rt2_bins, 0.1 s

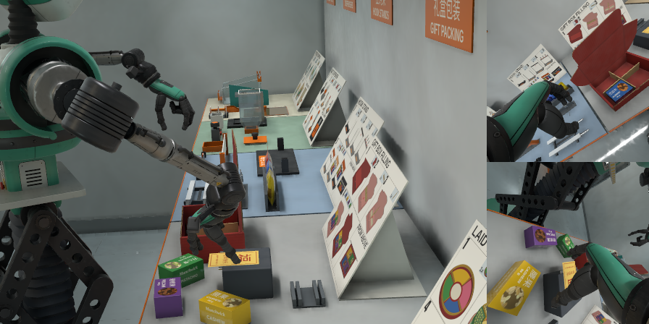R 291 -289 131, 33 15 -93, -42 91 0, 96, tips 15 -9 124, 23 102 125, 6 102 125, -10 40 66, -21 39 60. L 417 281 293, -1 -1 -100, -87 50 0, 45, tips 15 -17 125, 24 -77 126, 7 -77 126, -10 -41 66, -21 -39 59. Base. Camera -198 -1546 697, 40 88 -26, 90 -43 -6

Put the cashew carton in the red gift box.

0 126 115 121 129 128 128 1 128 128 128 128 128 128 128 128 128 128 128 128 128 128 128 128 128 128 128 128 128 137 128 128 128 128 128 128 128 128 128 128 128 128 128 128 128 128 128 128
